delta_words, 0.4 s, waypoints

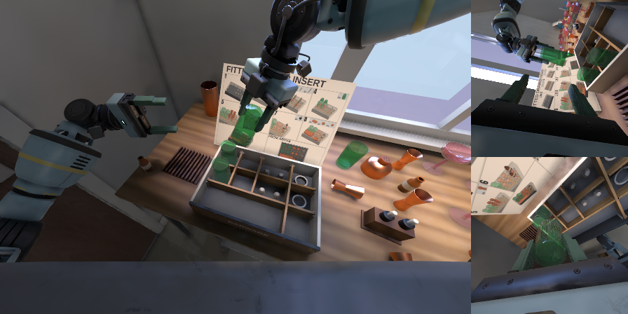R 39 256 324, -29 96 0, 62 19 -76, 55. L -181 263 343, 100 0 0, 0 100 -1, 79. Base. Head 0 52. Camera 493, 0 79 62, 100 0 0

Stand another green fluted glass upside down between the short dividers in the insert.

R right 7 down 86 away 2 ccw 1 tipright 16 close 10 L up 1 tipaway 0
